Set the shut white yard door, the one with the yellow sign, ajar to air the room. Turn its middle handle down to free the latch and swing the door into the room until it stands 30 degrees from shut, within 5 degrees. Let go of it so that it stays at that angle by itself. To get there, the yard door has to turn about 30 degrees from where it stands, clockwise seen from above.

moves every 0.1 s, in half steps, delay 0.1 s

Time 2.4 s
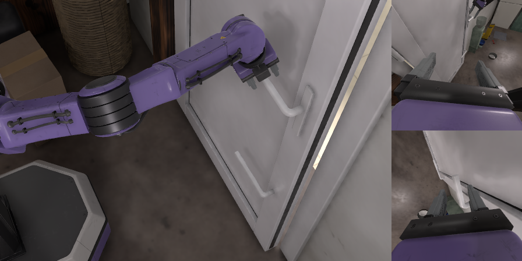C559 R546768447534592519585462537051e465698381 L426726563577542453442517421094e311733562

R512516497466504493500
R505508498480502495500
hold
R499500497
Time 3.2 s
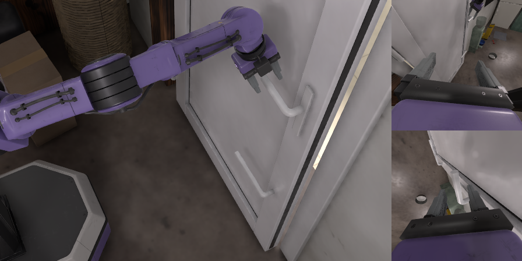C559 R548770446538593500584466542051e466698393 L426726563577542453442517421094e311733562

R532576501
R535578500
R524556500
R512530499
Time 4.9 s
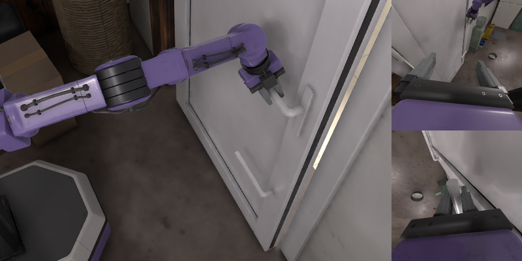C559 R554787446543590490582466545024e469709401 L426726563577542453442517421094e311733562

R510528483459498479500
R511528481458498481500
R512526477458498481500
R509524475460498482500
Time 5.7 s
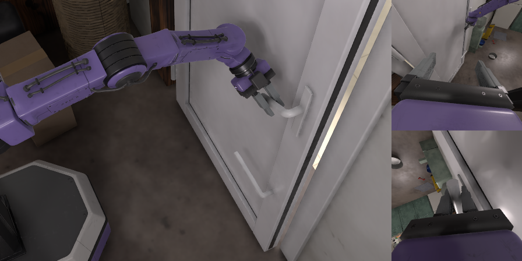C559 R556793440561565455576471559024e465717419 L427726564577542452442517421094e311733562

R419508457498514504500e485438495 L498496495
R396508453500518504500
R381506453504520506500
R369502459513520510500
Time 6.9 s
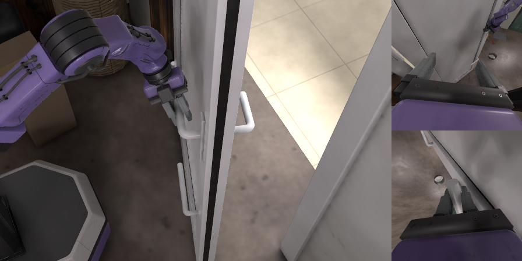C559 R494789430539585464592465518024e452680400 L426726564577542452442517421094e311733562

R378484509532518506500
R395486510529514504500
R412488511525512503500
R435492508516508503500
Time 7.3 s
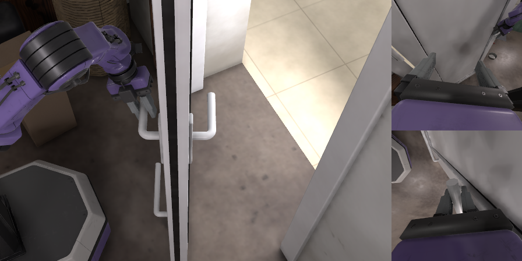C559 R473786432534591478594465500024e447674389 L426726563577542452442517421094e311733562

R456496506510504502500
R474500504504502502500
hold
hold
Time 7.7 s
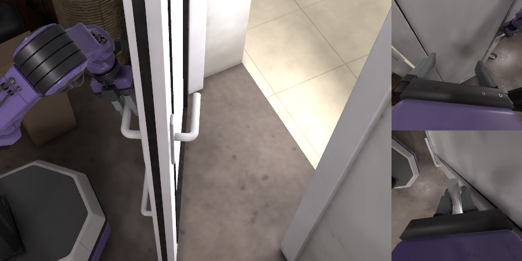C559 R465785433533592481594465494024e445672386 L426726564577542453442517421094e311733562

hold
R499500502502498501526
hold
hold
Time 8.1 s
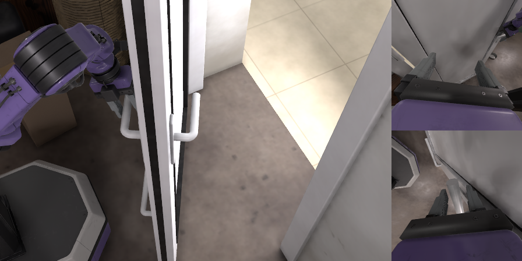C559 R465785433533593482594465494050e445672386 L426726563577542453442517421094e311733562

hold
hold
R495484502
R486460507
R474432515
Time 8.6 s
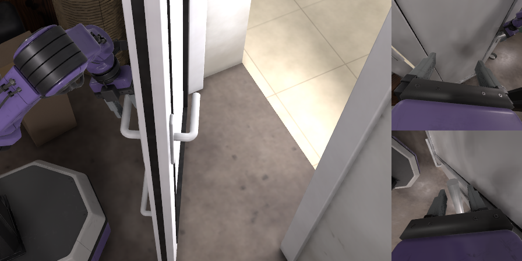C559 R465784433533593482594466495050e445672385 L426726563577542453442517421094e311733562

R465414519
R457410527e476488465
R451412531e499506469
R450426534e519516482
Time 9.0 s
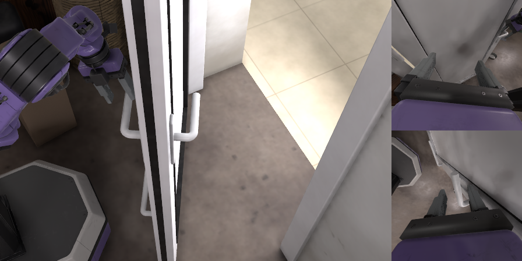C559 R459771436533593483594465495050e439669379 L426726563577542452442517421094e311733562

R452442533e520514500
R464464527e515508511
R480482515e508506510
hold
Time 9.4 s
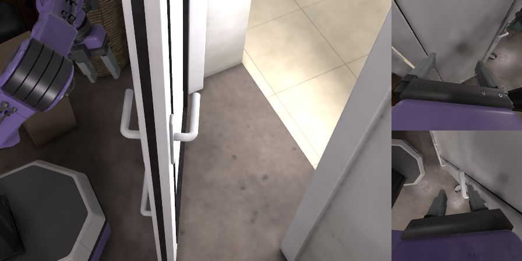C559 R451759442533593482594465495050e441670377 L427726563577542453442517421094e311733562

hold
hold
R500500500
hold
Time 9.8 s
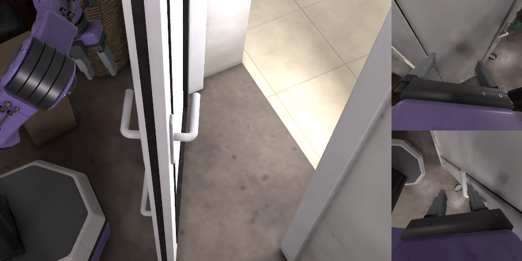C559 R450758443533593482594466495050e442671378 L426726563577542453442517421094e311733562

hold
hold
hold
hold
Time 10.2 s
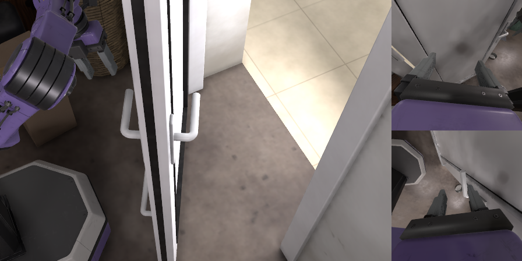C559 R450758443533593482594466495050e442671378 L426726563577542453442517421094e311733562

hold
hold
hold
hold
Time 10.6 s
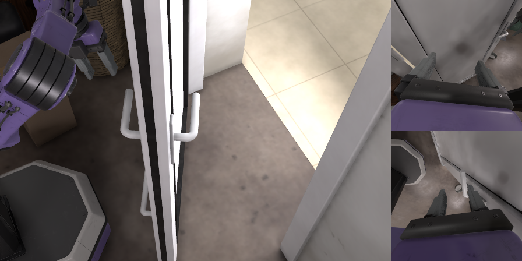C559 R450758443533593482594466495050e442671378 L426726563577542453442517421094e311733562

hold
hold
hold
hold
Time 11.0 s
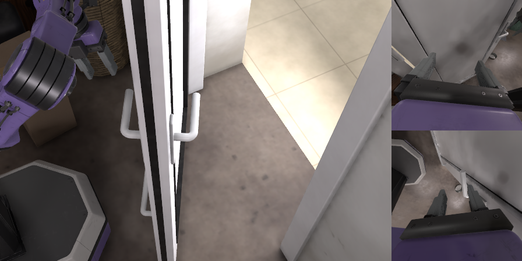C559 R450758443533593482594466495050e442671378 L426726563577542453442517421094e311733562

done
